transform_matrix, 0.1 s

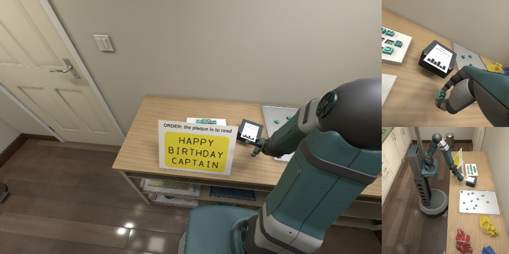R 448 -96 61, -2 17 -98, 87 -49 -11, 10, tips 15 29 124, 16 63 125, 7 44 71. Base. Camera 16 182 747, 63 7 -77, 12 -99 0
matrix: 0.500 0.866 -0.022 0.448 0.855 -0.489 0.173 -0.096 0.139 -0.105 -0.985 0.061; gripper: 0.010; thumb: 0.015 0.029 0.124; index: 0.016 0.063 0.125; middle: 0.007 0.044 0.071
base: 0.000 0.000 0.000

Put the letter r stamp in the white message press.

matrix: 0.448 0.893 -0.041 0.463 0.884 -0.436 0.170 -0.078 0.134 -0.112 -0.985 0.097; gripper: 0.000; thumb: 0.016 0.038 0.121; index: 0.017 0.054 0.122; middle: 0.007 0.044 0.068
